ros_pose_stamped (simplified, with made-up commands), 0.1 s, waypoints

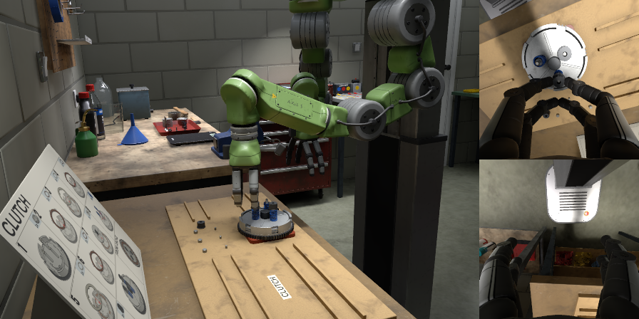R 150 -121 56, 0 0 -100, 0 100 0, 126, tips 18 -74 147, 18 74 147, -18 74 147, -18 -74 147. L 479 173 91, 0 0 -100, 44 90 0, 14, tips 19 14 146, 18 -16 146, -18 -7 143, -18 6 143. Base. Camera 819 993 430, -36 -90 -26, -92 38 -4
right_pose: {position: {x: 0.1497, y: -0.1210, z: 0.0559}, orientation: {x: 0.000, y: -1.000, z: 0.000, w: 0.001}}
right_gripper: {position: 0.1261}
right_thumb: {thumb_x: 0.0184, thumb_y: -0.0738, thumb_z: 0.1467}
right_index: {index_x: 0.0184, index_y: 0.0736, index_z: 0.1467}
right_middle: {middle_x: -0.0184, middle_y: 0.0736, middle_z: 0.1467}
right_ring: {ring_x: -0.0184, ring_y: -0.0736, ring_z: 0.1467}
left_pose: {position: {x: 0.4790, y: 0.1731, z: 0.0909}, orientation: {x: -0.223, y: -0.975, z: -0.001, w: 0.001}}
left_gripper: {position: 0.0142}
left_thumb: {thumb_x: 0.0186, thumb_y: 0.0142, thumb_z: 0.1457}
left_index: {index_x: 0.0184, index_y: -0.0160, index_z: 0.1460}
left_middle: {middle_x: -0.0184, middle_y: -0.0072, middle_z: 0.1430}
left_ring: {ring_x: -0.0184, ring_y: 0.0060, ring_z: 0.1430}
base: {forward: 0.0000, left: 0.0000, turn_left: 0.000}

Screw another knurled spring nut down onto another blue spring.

right_pose: {position: {x: 0.1498, y: -0.1205, z: 0.0561}, orientation: {x: 0.000, y: -1.000, z: 0.000, w: 0.000}}
left_pose: {position: {x: 0.4684, y: 0.1646, z: 0.0904}, orientation: {x: -0.565, y: -0.825, z: -0.001, w: 0.001}}
left_gripper: {position: 0.0004}
left_thumb: {thumb_x: 0.0185, thumb_y: 0.0077, thumb_z: 0.1430}
left_index: {index_x: 0.0184, index_y: -0.0044, index_z: 0.1419}
left_middle: {middle_x: -0.0184, middle_y: -0.0046, middle_z: 0.1418}
left_ring: {ring_x: -0.0184, ring_y: 0.0034, ring_z: 0.1419}
base: {forward: 0.0003, left: 0.0001, turn_left: 0.000}
